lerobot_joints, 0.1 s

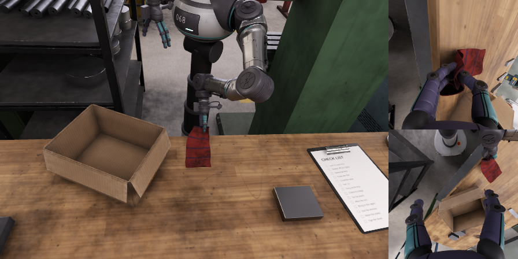R joints 148 -1 53 95 -27 -66 -30, 275 18 1198, 0 0 -100, 0 100 0, 83, tips 0 -50 96, 8 49 97, -8 49 97. L joints 62 42 58 128 21 100 150, 227 204 899, 40 42 -81, 57 58 58, 0, tips 0 8 97, 8 0 98, -8 0 98. Torso joints 459. Camera 742 534 1522, -56 -41 -72, -64 77 7
{"right_j1.pos": 148.4, "right_j2.pos": -0.8, "right_j3.pos": 53.0, "right_j4.pos": 95.0, "right_j5.pos": -26.7, "right_j6.pos": -66.5, "right_j7.pos": -30.0, "right_grip.pos": 100, "right_thumb_x.pos": 0.0, "right_thumb_y.pos": -49.8, "right_thumb_z.pos": 96.1, "right_index_x.pos": 7.6, "right_index_y.pos": 49.0, "right_index_z.pos": 96.9, "right_middle_x.pos": -7.6, "right_middle_y.pos": 49.0, "right_middle_z.pos": 96.9, "left_j1.pos": 61.9, "left_j2.pos": 42.3, "left_j3.pos": 58.3, "left_j4.pos": 127.9, "left_j5.pos": 20.8, "left_j6.pos": 99.6, "left_j7.pos": 149.7, "left_grip.pos": 0, "left_thumb_x.pos": 0.0, "left_thumb_y.pos": 7.9, "left_thumb_z.pos": 97.0, "left_index_x.pos": 7.6, "left_index_y.pos": -0.2, "left_index_z.pos": 97.9, "left_middle_x.pos": -7.6, "left_middle_y.pos": 0.3, "left_middle_z.pos": 97.7, "t1.pos": 459.2}

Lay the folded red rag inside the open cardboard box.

{"right_j1.pos": 148.4, "right_j2.pos": -0.8, "right_j3.pos": 53.0, "right_j4.pos": 95.0, "right_j5.pos": -26.7, "right_j6.pos": -66.5, "right_j7.pos": -30.0, "right_grip.pos": 100, "right_thumb_x.pos": 0.0, "right_thumb_y.pos": -49.8, "right_thumb_z.pos": 96.1, "right_index_x.pos": 7.6, "right_index_y.pos": 49.0, "right_index_z.pos": 96.9, "right_middle_x.pos": -7.6, "right_middle_y.pos": 49.0, "right_middle_z.pos": 96.9, "left_j1.pos": 72.1, "left_j2.pos": 53.8, "left_j3.pos": 61.7, "left_j4.pos": 132.0, "left_j5.pos": 31.5, "left_j6.pos": 89.1, "left_j7.pos": 138.3, "left_grip.pos": 0, "left_thumb_x.pos": 0.0, "left_thumb_y.pos": -6.5, "left_thumb_z.pos": 89.4, "left_index_x.pos": 7.6, "left_index_y.pos": 11.8, "left_index_z.pos": 91.3, "left_middle_x.pos": -7.6, "left_middle_y.pos": 10.8, "left_middle_z.pos": 92.2, "t1.pos": 459.2}
